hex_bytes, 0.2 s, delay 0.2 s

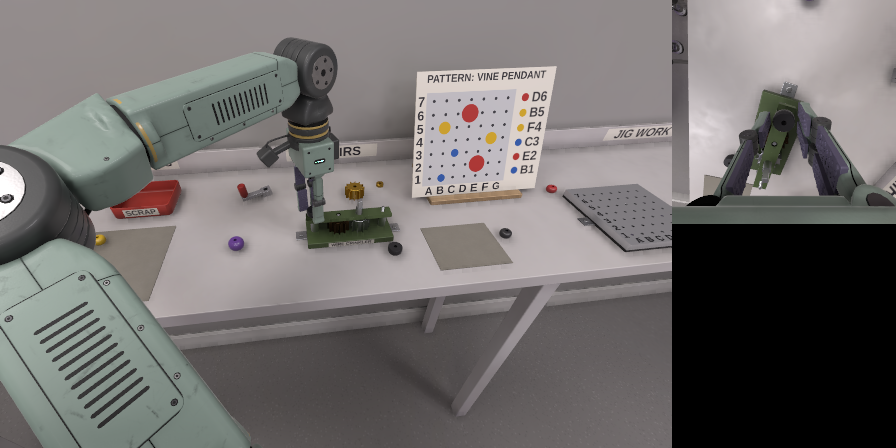R -43 373 479, 0 100 0, -42 0 91, 35. Camera 445, 0 66 76, 100 0 0

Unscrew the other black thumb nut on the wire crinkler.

8047FE80680A7FBD4FB58
